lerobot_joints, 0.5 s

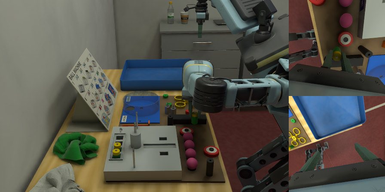R joints 39 119 8 103 122 -98 15, 380 -487 294, 0 0 -100, 0 -100 0, 110. L joints 131 36 -98 126 95 -84 -12, 394 120 87, 0 0 -100, 98 -18 0, 26. Torso joints 347. Base. Camera 408 1302 728, 15 -89 -42, -99 -16 -3
{"right_j1.pos": 39.1, "right_j2.pos": 118.7, "right_j3.pos": 7.9, "right_j4.pos": 103.1, "right_j5.pos": 121.7, "right_j6.pos": -98.0, "right_j7.pos": 15.4, "right_grip.pos": 100, "left_j1.pos": 131.4, "left_j2.pos": 36.3, "left_j3.pos": -97.6, "left_j4.pos": 125.8, "left_j5.pos": 95.5, "left_j6.pos": -83.9, "left_j7.pos": -11.8, "left_grip.pos": 23, "t1.pos": 346.6, "forward.pos": 0.0, "left.pos": 0.0, "turn_left.pos": 0.0}

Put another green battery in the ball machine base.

{"right_j1.pos": 39.1, "right_j2.pos": 118.7, "right_j3.pos": 7.9, "right_j4.pos": 103.0, "right_j5.pos": 121.7, "right_j6.pos": -98.0, "right_j7.pos": 15.4, "right_grip.pos": 100, "left_j1.pos": 132.3, "left_j2.pos": 40.6, "left_j3.pos": -97.2, "left_j4.pos": 107.1, "left_j5.pos": 98.0, "left_j6.pos": -87.6, "left_j7.pos": -35.7, "left_grip.pos": 18, "t1.pos": 346.4, "forward.pos": 0.0, "left.pos": 0.0, "turn_left.pos": 0.0}
